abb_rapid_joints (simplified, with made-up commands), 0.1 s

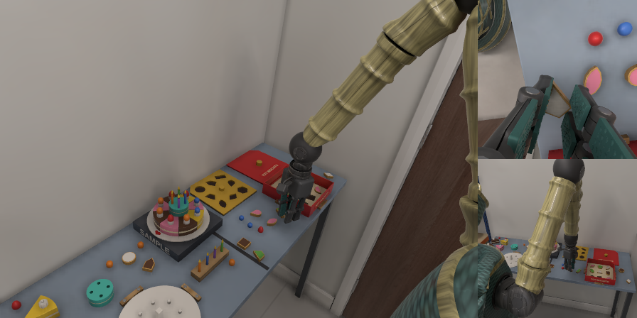R joints 157 12 -5 132 -21 -25 121, 536 -307 75, 0 0 -100, 93 -36 0, 22. Torso joints 509. Base. Camera 224 387 714, 51 -67 -53, -75 -65 10
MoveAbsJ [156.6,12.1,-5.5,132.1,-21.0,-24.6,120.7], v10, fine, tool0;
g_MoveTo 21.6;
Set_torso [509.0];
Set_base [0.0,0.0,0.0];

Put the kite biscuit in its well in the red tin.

MoveAbsJ [160.4,17.5,-9.2,129.1,-25.7,-30.7,112.6], v400, fine, tool0;
g_MoveTo 0.6;
Set_base [0.1,0.0,0.0];
